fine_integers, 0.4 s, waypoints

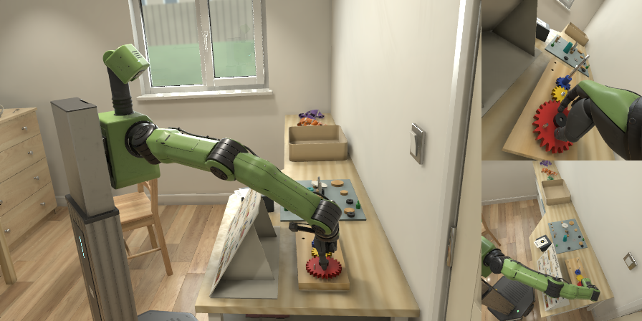R 356 -631 64, 0 0 -100, 77 64 0, 18, tips 10 25 125, 21 71 126, 7 44 68, -10 40 61. Base. Camera -389 -1362 737, 52 79 -32, 82 -57 -6
35583,-63075,6440,13383,28359,-22,1811,1000,2454,12470,2054,7092,12597,679,4440,6831,-995,4043,6091,0,0,0

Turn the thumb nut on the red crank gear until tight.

35582,-63071,6438,13379,28367,-15,0,373,4090,12445,2815,5510,12409,680,4442,6985,-994,4049,6273,-4,1,0
